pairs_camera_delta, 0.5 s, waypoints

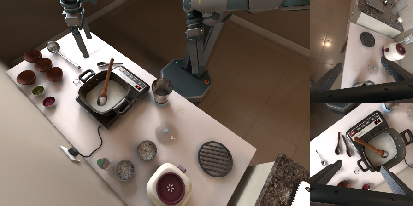R -324 -278 752, -4 53 85, 12 84 -52, 128. L 204 -170 730, 18 91 38, -43 42 -80, 128. Camera 867, 1 -46 -89

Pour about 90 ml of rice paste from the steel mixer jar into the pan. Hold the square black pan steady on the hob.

R: position x=-19 y=+24 z=+18 rotation rx=-2.2 ry=+6.4 rz=+12.4 | L: position x=-31 y=-12 z=+41 rotation rx=-8.0 ry=+19.1 rz=+13.6
